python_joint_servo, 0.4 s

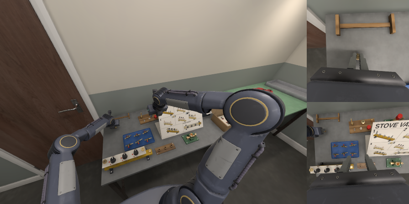R joints -10 13 2 105 -32 46 26, 497 -200 312, 39 1 -92, 1 -100 0, 42. L joints 7 80 30 49 -70 41 29, 739 97 35, 44 -7 -89, -17 -99 0, 9. Torso joints 572. Base. Head -20 39. Camera 55 -30 798, 73 -27 -63, -34 -94 0
right.servo_j([-0.167, 0.231, 0.029, 1.826, -0.563, 0.809, 0.453])
right.gripper.move(0.042)
left.servo_j([0.115, 1.403, 0.522, 0.862, -1.226, 0.722, 0.504])
left.gripper.move(0.009)
torso.move(0.572)
base.move(0.000, 0.000, 0.000)
head.move(-0.348, 0.673)

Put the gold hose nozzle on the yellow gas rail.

right.servo_j([-0.167, 0.230, 0.029, 1.826, -0.563, 0.810, 0.453])
left.servo_j([0.111, 1.292, 0.556, 0.998, -1.244, 0.760, 0.544])
left.gripper.move(0.000)
head.move(-0.347, 0.673)
